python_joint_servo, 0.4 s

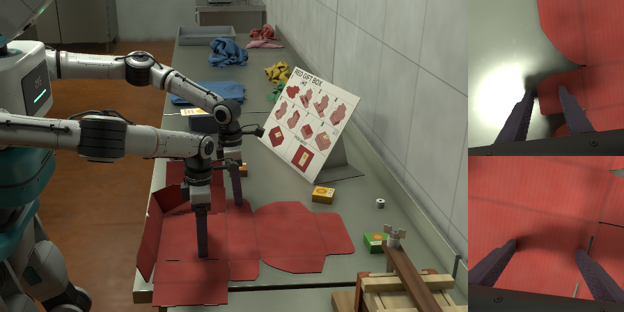R joints 90 18 -113 75 -84 68 -126, 521 -98 15, 1 0 -100, 4 -100 0, 104. L joints 86 12 -110 48 101 -64 34, 626 126 15, 11 -7 -99, -2 -100 7, 44. Torso joints 365. Base. Camera 541 -1266 750, 5 92 -40, 100 -6 -1
right.servo_j([1.572, 0.309, -1.971, 1.316, -1.471, 1.182, -2.195])
right.gripper.move(0.104)
left.servo_j([1.496, 0.216, -1.922, 0.837, 1.765, -1.125, 0.589])
left.gripper.move(0.044)
torso.move(0.365)
base.move(0.000, 0.000, 0.000)

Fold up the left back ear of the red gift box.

right.servo_j([1.526, 0.280, -1.989, 1.283, -1.482, 1.149, -2.199])
left.servo_j([1.478, 0.164, -1.908, 0.770, 1.771, -1.138, 0.575])
torso.move(0.363)
